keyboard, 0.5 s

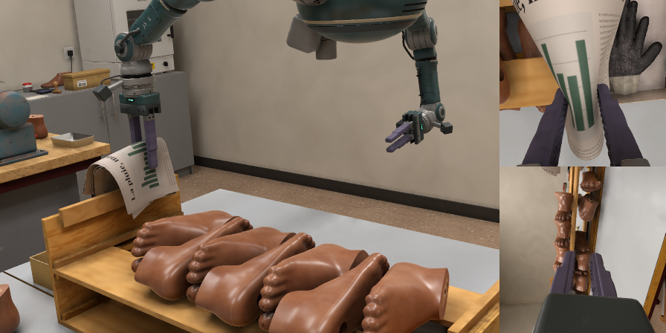R 337 408 1595, -66 17 -73, 12 99 13, 16. L -232 321 1249, 0 100 0, -75 0 66, 31. Camera 585, -2 27 96, 100 7 0

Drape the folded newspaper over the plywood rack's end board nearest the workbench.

L> f30 z49
